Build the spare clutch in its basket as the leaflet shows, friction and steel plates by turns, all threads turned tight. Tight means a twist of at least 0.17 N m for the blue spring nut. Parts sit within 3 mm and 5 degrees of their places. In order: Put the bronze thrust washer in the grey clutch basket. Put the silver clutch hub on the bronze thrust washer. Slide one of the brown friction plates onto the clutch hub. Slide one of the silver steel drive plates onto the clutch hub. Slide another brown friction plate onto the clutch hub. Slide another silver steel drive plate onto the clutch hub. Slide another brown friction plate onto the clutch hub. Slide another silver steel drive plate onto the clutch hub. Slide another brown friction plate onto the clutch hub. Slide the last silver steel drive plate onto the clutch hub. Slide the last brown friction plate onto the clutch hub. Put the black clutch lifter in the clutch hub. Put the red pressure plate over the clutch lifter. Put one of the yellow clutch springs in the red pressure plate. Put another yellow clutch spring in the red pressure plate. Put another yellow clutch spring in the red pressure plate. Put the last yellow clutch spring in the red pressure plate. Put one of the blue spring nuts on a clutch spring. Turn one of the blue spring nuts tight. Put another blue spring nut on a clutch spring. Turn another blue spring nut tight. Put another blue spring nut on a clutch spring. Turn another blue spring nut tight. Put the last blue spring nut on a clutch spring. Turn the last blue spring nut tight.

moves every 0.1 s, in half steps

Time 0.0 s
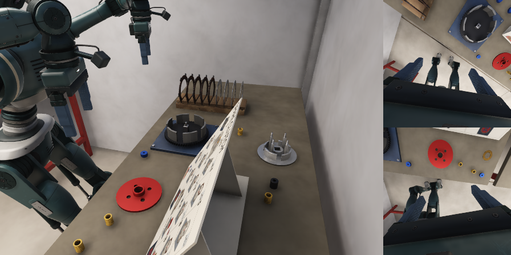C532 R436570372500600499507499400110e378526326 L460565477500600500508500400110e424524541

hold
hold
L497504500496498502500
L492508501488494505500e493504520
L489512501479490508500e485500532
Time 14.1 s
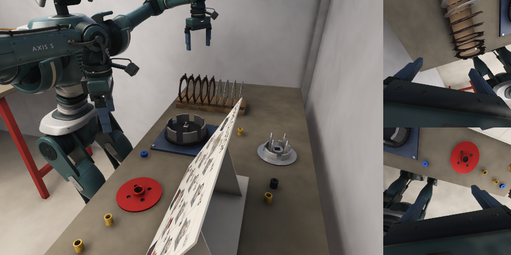C532 R443584398500600500520500402110e385531350 L509573545500600500424499435110e456531596

hold
R500500500
hold
hold
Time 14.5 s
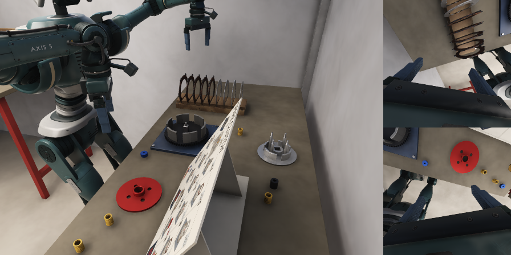C532 R443584397500600500520500402110e385531350 L508573545500600500424500434110e455531596

hold
R501506490500500500460
R503512476500500500460
R503524452500500500460
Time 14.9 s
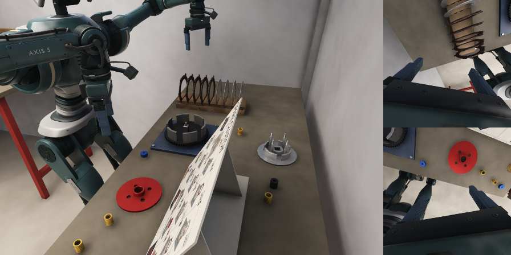C532 R443586394500600500520500402096e384533350 L508573545500600500424500434110e455531596

R503534433500500500466
R505540419
R506544412
R506548409
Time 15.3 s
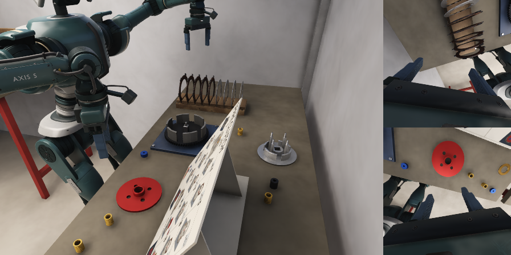C532 R445595376500600501520501402066e376541348 L508573545500600500424500434110e455531596

R507548407
R507546407
R506546409
R506546409
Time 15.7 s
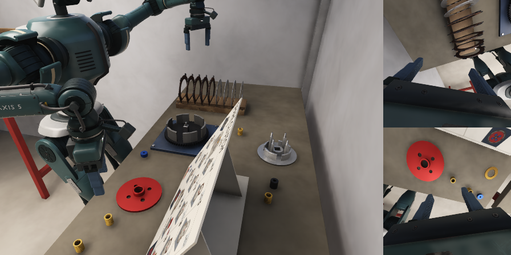C532 R446605356500600501520501402066e372546348 L508573545500600500424500434110e455531596

R509546409
R509546409500498500500
R509546409
R509546409
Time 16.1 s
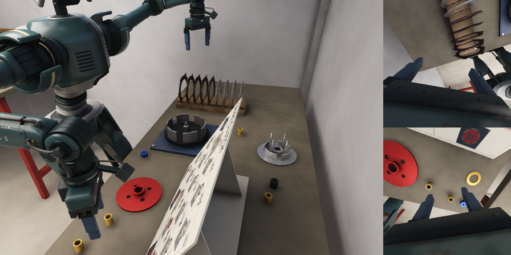C532 R448616336500600501521501402066e374547347 L508573545500600500424500434110e455531596

R507546410
R508542416
R508536427
R507526447
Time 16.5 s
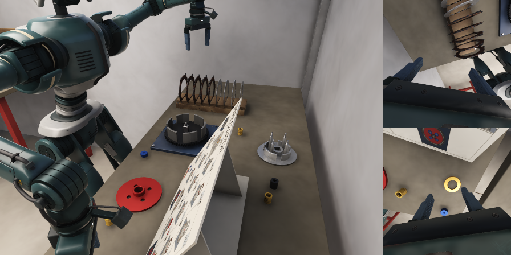C532 R449624319500600501521501402066e382548347 L508573545500600500424500434110e455531596

R505516467
R503506484
hold
R501500501
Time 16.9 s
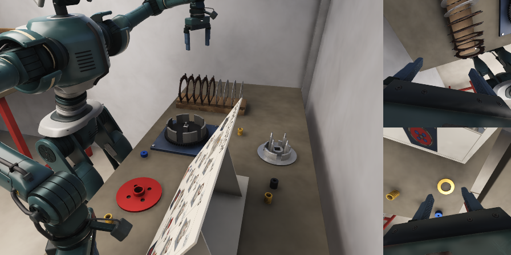C532 R449626316500600500521500402066e385549347 L508573545500600500424500434110e455531596

hold
hold
R501508501
R504516504
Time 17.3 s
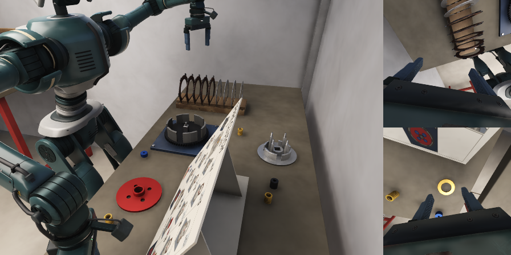C532 R449627316500600500521500402066e385549347 L508573545500600500424500434110e455531596

R506524505
R504528504
R503526503
R501522501
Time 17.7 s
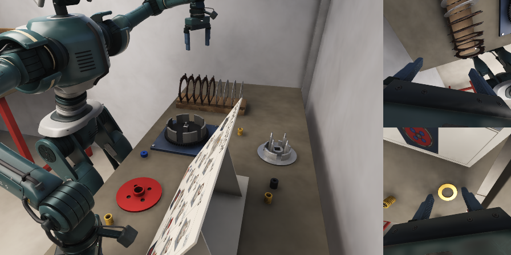C532 R450632317500600500521500402066e388551347 L508573545500600500424500434110e455531596

R500514500
R500508500
R500504500499500499500
hold
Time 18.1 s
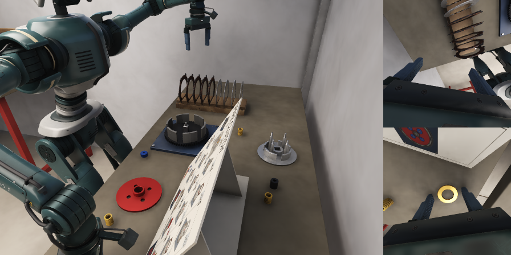C532 R450634317500600500521500402066e388551348 L508573545500600500424500434110e455531596

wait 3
R500502500
R500504500
R500504500
R500500500
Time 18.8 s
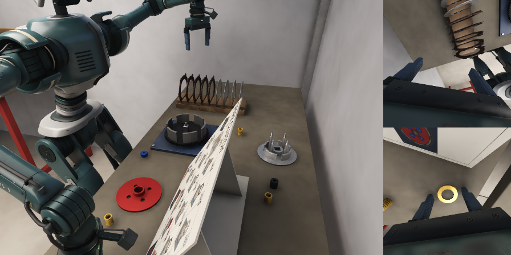C532 R450634317500600500521500402066e388551347 L508573545500600500424500434110e455531596

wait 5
R500500500500500500460
R500500500500500500460
R500500500500500500460
R500500500500500500460
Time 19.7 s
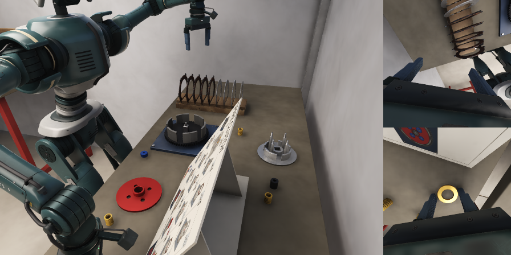C532 R450634317500600500521499402048e388551347 L508573545500600500424500434110e455531596

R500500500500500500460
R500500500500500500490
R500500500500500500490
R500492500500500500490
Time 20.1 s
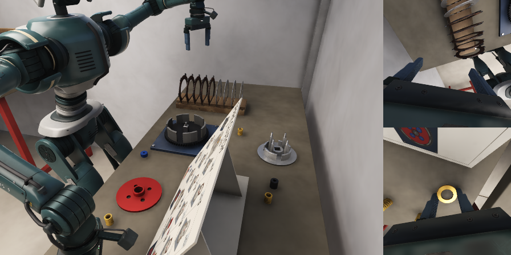C532 R450634317500600500521500402043e388551347 L508573545500600500424500434110e455531596

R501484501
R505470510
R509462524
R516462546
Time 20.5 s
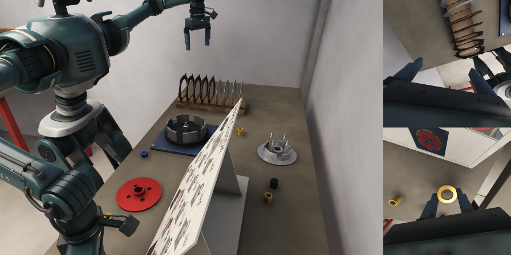C532 R452628320501600499521499402044e386550347 L508573545500600500424500434110e455531596

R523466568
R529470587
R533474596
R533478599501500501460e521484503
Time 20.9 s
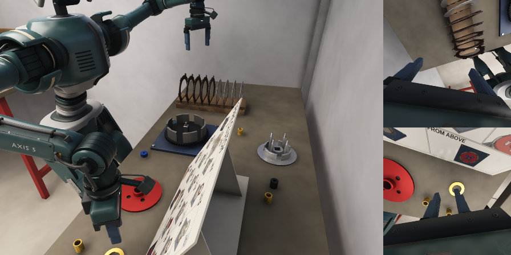C532 R458621339501600499521499402033e385548347 L508573545500600500424500434110e455531596

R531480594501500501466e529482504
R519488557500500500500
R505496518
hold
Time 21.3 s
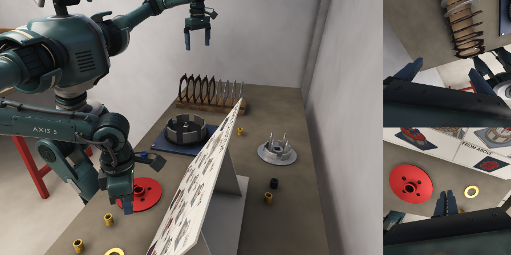C532 R461619349500600499521499402000e389546348 L508573545500600500424500434110e455531596

R499500499500500500540
R498502493500500500540
R495506482500500500540
R486514464500500500540
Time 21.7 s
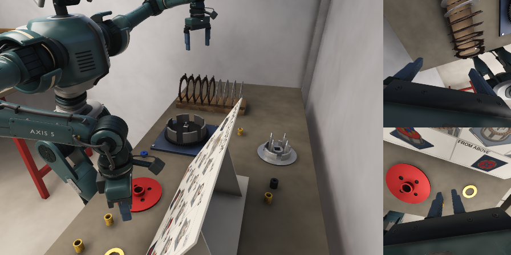C532 R461620347500600499521499402026e388546348 L508573545500600500424500434110e455531596

R480518445500500500540
R476520436501500501535
R476520436
R483518450
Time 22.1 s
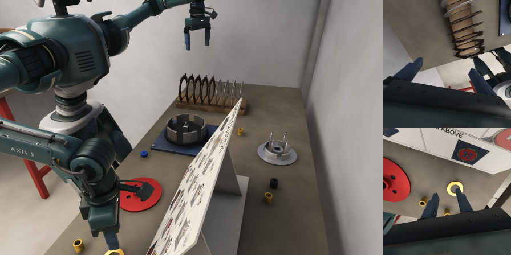C532 R456624333500600500520500402045e386548347 L508573545500600500424500434110e455531596

R489512467
R493506483
hold
hold
hold
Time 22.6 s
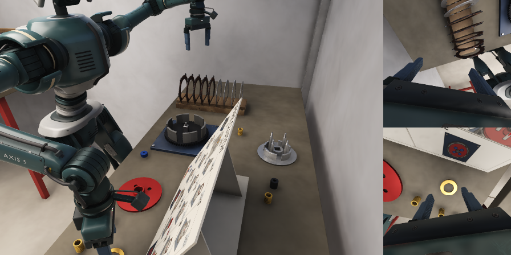C532 R454625330500600500521500402066e385549347 L508573545500600500424500434110e455531596

hold
hold
R501508499501498499500
R501516496
R502524494
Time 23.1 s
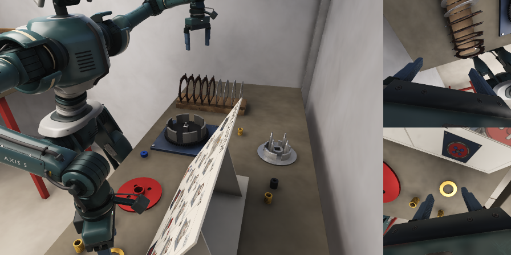C532 R455628330500600500521500402066e385550347 L508573545500600500424500434110e455531596

R502530494
R501528496
R500522500e509498502
R500514500
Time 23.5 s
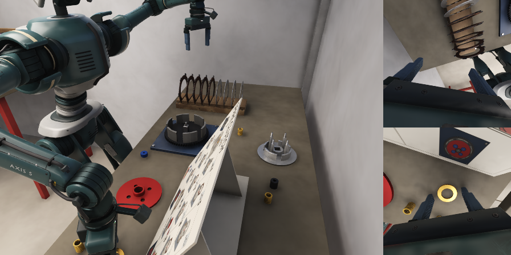C532 R455633329500600500521500402066e388550347 L508573545500600500424500434110e455531596

R501508499
R500506500
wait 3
R500502500
hold
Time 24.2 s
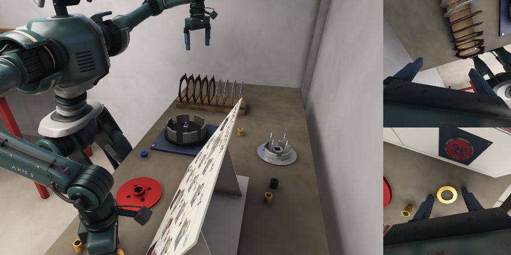C532 R455634329500600500521500402066e388551348 L508573545500600500424500434110e455531596

R500504500
R500500500
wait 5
R500500500500500500460
R500500500500500500460
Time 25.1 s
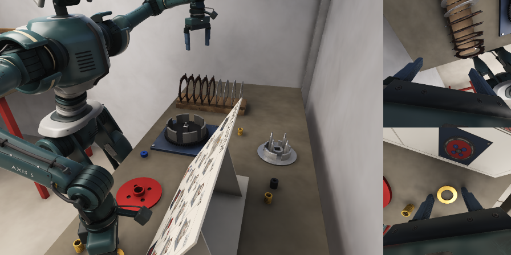C532 R455634329500600500521500402061e388551348 L508573545500600500424500434110e455531596

R500500500500500500460
R500500500500500500460
R500500500500500500460
R500500500500500500490
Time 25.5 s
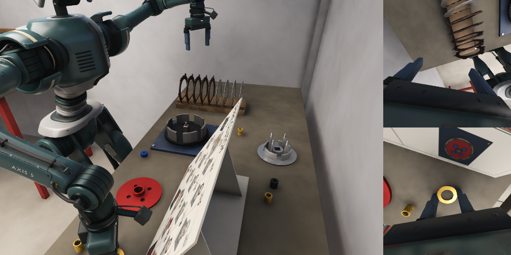C532 R455634329500600500521500402043e388551348 L508573545500600500424500434110e455531596

R500496500500500500490
R500488500500500500490
R500476506
R505464515
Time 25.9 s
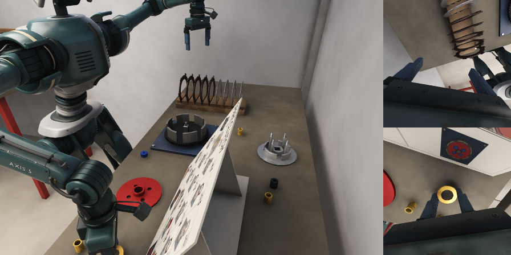C532 R455631330500600500521500402043e387550347 L508573545500600500424500434110e455531596

R514460536
R522462560
R526468579
R531472592
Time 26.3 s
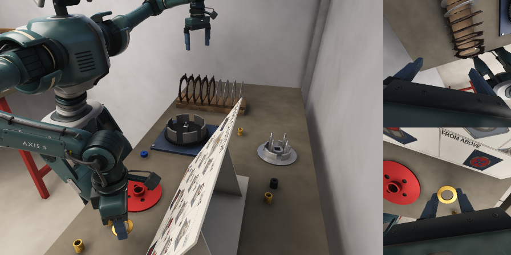C532 R460623344500600500521500402043e387548348 L508573545500600500424500434110e455531596

R533474599e530482505
R533474599e539478508
R533474599e545478510
R533476599
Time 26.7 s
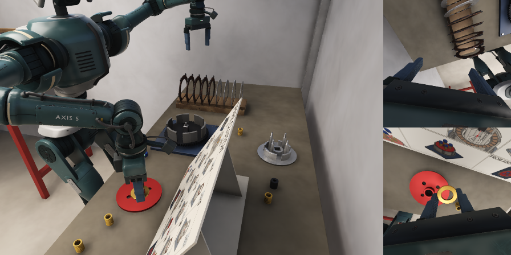C532 R467617365500600500521500402043e395544349 L508573545500600500424500434110e455531596

R534476597
R534476597500500500500
R533480596
R533484596e561480527
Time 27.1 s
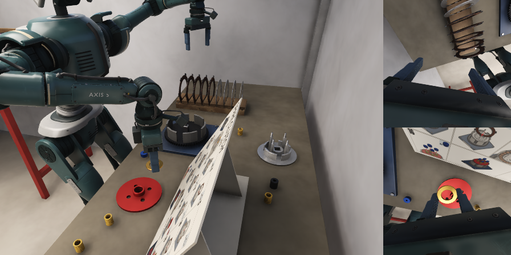C532 R474613386500600500521500402043e408541353 L508573545500600500424500434110e455531596

R533488599e566478534
R534492600e570482541
R534496600
R534500600
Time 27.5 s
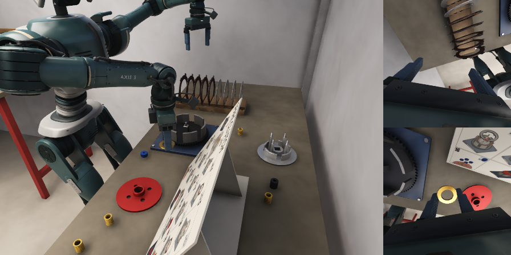C532 R481611408500600500521500402043e423537362 L508573545500600500424500434110e455531596

R534500600
R536498601e568496563
R535498603e564496567
R533500601e561502573
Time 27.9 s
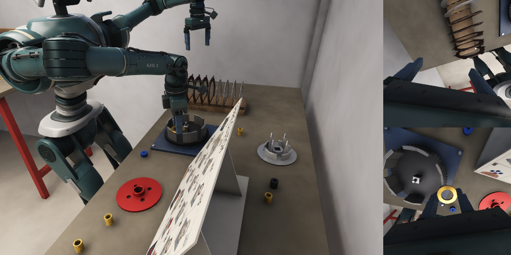C532 R489611430499600500521500402043e438537376 L508573545500600500424500434110e455531596

R533504596e554502575
R529506587e545506570
R524512569
R516522546
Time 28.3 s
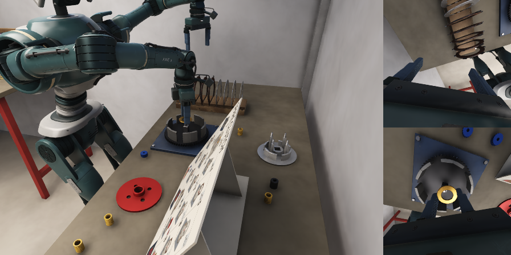C532 R495613447499600500521500402043e448538391 L508573545500600500424500434110e455531596

R509524524
R503520508
R501512501
R500506500
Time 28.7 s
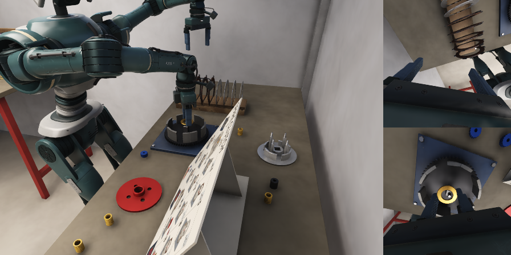C532 R495617449500600500521501402043e450541394 L508573545500600500424500434110e455531596

R499502499499500499500
hold
hold
hold
R498502496
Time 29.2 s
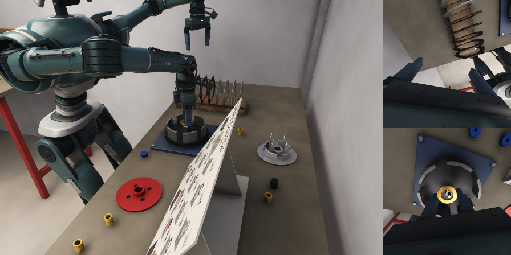C532 R495617449500600500521500402043e450541394 L508573545500600500424500434110e455531596

R497506495
R494508495
R496508496
R499510499
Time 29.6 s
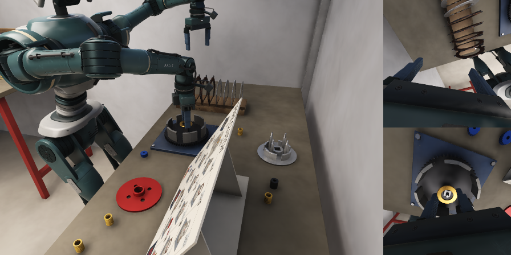C532 R494619448500600500521500402043e449542393 L508573545500600500424500434110e455531596

R500512500
R500512500
R500510500
R500510500
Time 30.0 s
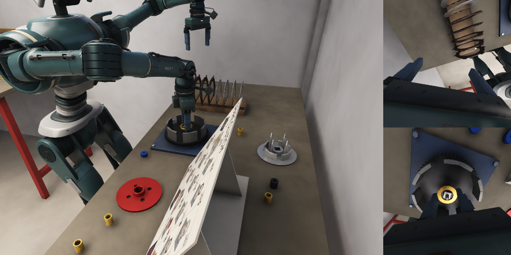C532 R494621448500600500521500402043e450543393 L508573545500600500424500434110e455531596

R500512500
R500512500
R500510500
R500510500
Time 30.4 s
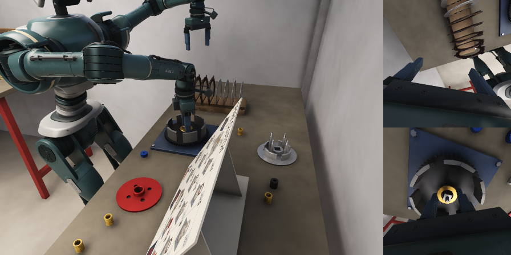C532 R494624448500600500521500402043e450545393 L508573545500600500424500434110e455531596

R500512500
R500512500
R500510500
R500508500
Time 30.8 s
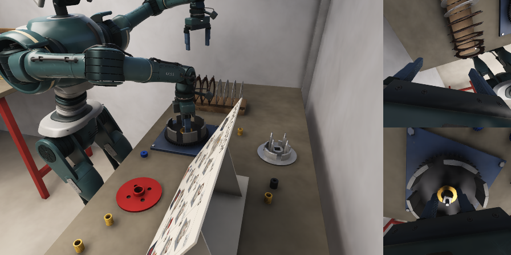C532 R494626448500600500521500402043e450546393 L508573545500600500424500434110e455531596

R500506500
R500504500
R500500500
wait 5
R500500500500500500540
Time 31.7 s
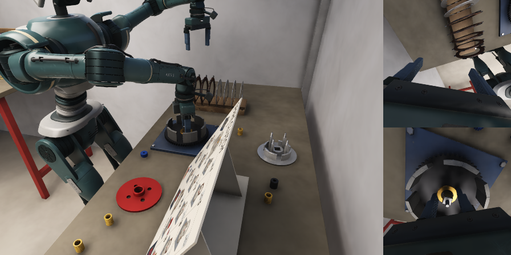C532 R494627448500600500521500402043e450546393 L508573545500600500424500434110e455531596

R500500500500500500540
R500500500500500500540
R500500500500500500540
R500500500500500500533
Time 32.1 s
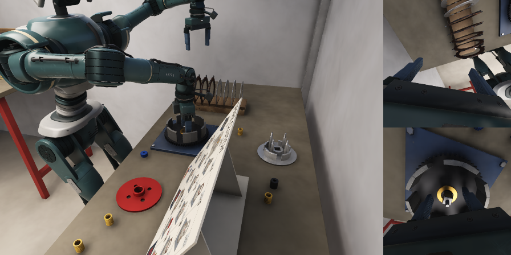C532 R494627448500600500521500402074e450546393 L508573545500600500424500434110e455531596

hold
hold
hold
hold
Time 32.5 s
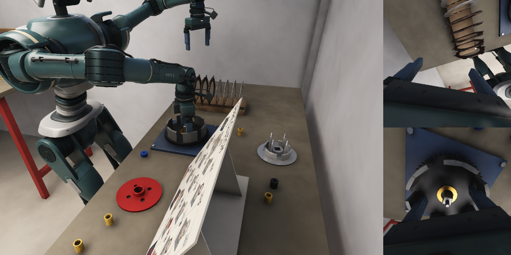C532 R494627448500600500521500402098e450546393 L508573545500600500424500434110e455531596

R500492500
R500482500
R503464500501502499500
R507446498
